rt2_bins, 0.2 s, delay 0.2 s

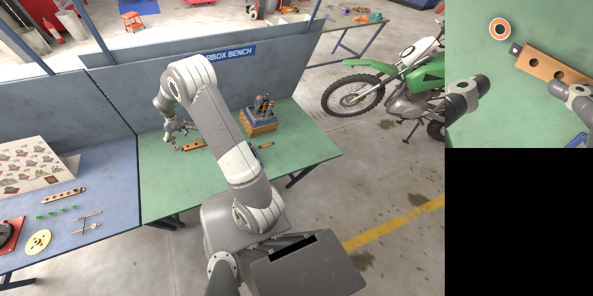R 619 211 135, -1 0 -100, 43 -90 0, 66, tips 0 -45 172, 30 125 157, 0 44 174, -30 125 157. Base. Head -19 58. Camera 5 135 892, 51 -18 -84, -33 -95 0

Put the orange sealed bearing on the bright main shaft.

0 134 142 109 128 128 139 144 128 128 128 128 128 128 128 128 128 128 128 128 128 128 128 128 128
